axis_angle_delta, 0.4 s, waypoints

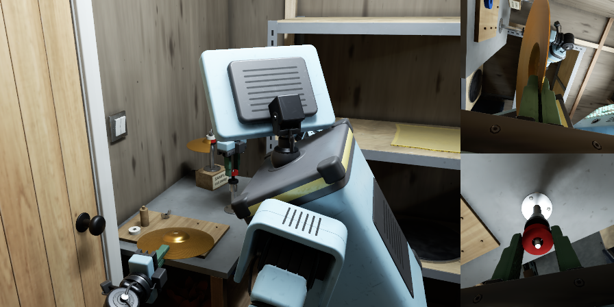R 392 -414 154, 0 -1 -100, -34 -94 1, 36. L 398 127 149, 0 -100 7, 1 7 100, 1. Base. Camera -47 956 726, 29 -90 -33, -95 -30 -2

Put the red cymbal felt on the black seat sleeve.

right position: 0.0 0.0 -1.4; gripper: 0.1
left position: 0.0 0.0 0.1; rotation: -1.00 -0.04 -0.01 0.3; gripper: 0.0
base: 0.0 0.0 0.0
